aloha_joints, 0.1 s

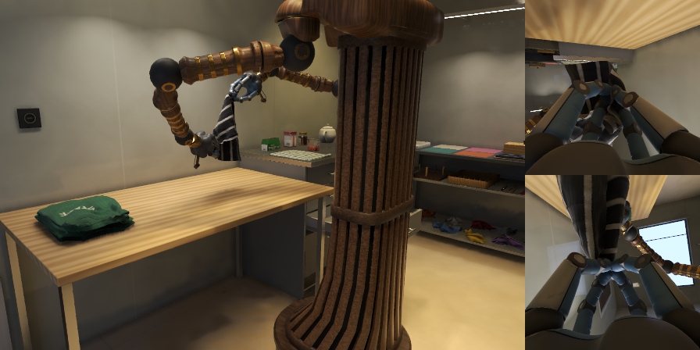R joints 50 74 -79 112 106 -52 -67, 658 23 1289, 8 86 -51, -54 47 70, 5, tips 0 -15 174, 12 -3 173, 2 10 172, -12 -2 173. L joints 58 84 -127 100 20 22 0, 698 127 1028, 35 -87 -35, 56 49 -66, 0, tips 0 7 182, 15 -1 176, 3 -11 183, -11 -1 182. Torso joints 470. Base. Camera -762 1294 1319, 68 -70 -22, -72 -69 0
[1.011, 1.459, -2.211, 1.746, 0.358, 0.382, 0.006, 0.00, 0.000, 0.007, 0.182, 0.015, -0.001, 0.176, 0.003, -0.011, 0.183, -0.011, -0.001, 0.182, 0.870, 1.295, -1.387, 1.962, 1.858, -0.899, -1.165, 0.03, 0.000, -0.015, 0.174, 0.012, -0.003, 0.173, 0.002, 0.010, 0.172, -0.012, -0.002, 0.173, 0.470, 0.000, 0.000, 0.000]

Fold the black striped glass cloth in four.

[1.046, 1.527, -2.203, 1.813, 0.373, 0.369, 0.032, 0.00, 0.000, -0.033, 0.154, -0.023, 0.000, 0.145, 0.000, 0.042, 0.138, 0.039, 0.000, 0.137, 0.914, 1.258, -1.444, 1.983, 1.821, -0.873, -1.206, 0.00, 0.000, 0.005, 0.160, -0.018, 0.000, 0.149, 0.000, -0.019, 0.149, 0.019, 0.000, 0.148, 0.470, 0.000, 0.000, 0.000]
